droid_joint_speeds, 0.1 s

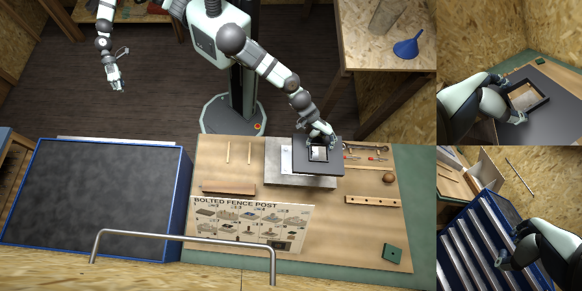R joints 142 46 23 109 -6 -21 -74, 517 -151 227, 17 30 -94, 47 82 35, 20, tips 14 17 90, 14 62 92, 5 36 62, -8 34 56. L joints 147 8 -89 124 -17 1 72, 172 648 272, 37 30 -88, 63 -78 0, 62, tips 13 -2 105, 19 -77 105, 6 -77 105, -8 -36 46. Torso joints 707. Base. Camera 621 693 1136, -21 -33 -92, -71 70 -9

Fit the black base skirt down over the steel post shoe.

[-0.01, 0.00, 0.00, -0.01, 0.00, -0.01, 0.00, 0.76, 0.000, 0.000, 0.000, 0.000, 0.000, 0.000, 0.000, 0.000, 0.000, 0.000, 0.000, 0.000, 0.00, -0.01, 0.00, 0.00, 0.00, 0.00, 0.01, 0.41, 0.000, 0.000, 0.000, 0.000, 0.000, 0.000, 0.000, 0.000, 0.000, 0.000, 0.000, 0.000, 0.000, -0.021, -0.169, 0.01]
